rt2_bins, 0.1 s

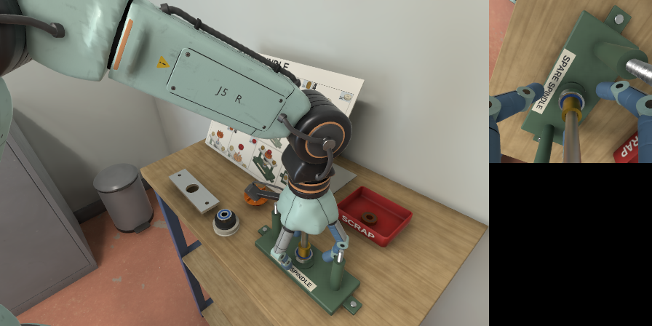R 440 -200 49, 0 1 -100, 100 -1 0, 66, tips 0 -41 146, 36 20 146, -35 20 146. Base. Camera 183 -404 486, 47 65 -59, 77 -63 -9

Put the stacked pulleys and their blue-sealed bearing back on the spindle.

0 128 128 128 128 128 128 125 128 128 128 128 128 128 128 128 128 128 128 128
